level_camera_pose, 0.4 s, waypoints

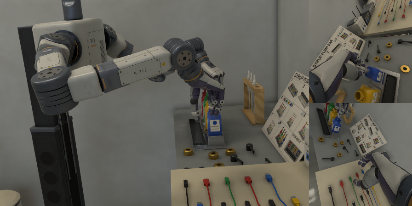R 124 316 1002, 0 100 1, 78 -1 63, 53, tips 15 13 124, 24 81 126, 7 81 125, -10 40 66, -21 39 59. L 210 367 1430, 0 100 -5, -69 4 73, 6, tips 15 -36 125, 24 -56 126, 6 -57 125, -10 -43 56, -22 -41 51. Base. Camera 587, -2 26 97, 100 9 0
R531579500500600501578499563053t500500500i500500500m500500500r500500500l500500500 L552592607500600495431504573006t500500500i500500500m500500500r500500500l500500500 B500500500

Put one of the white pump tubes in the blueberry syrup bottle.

Ri500500499r500500499 L552596607500600495431504573000t503487496i497510496m500505498
